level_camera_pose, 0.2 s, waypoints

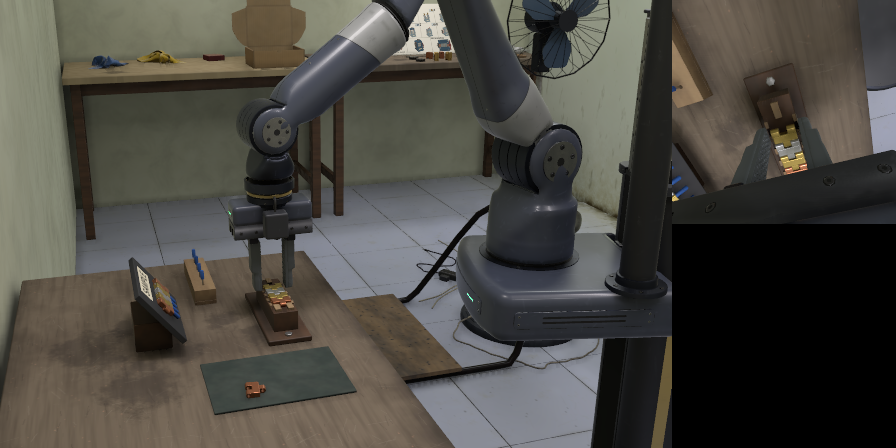R -92 439 1058, 1 100 1, 96 -1 29, 33. Camera 490, 0 32 95, 100 0 0
R477610515501600501596499529033

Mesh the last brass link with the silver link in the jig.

R477609514500600501595499530034
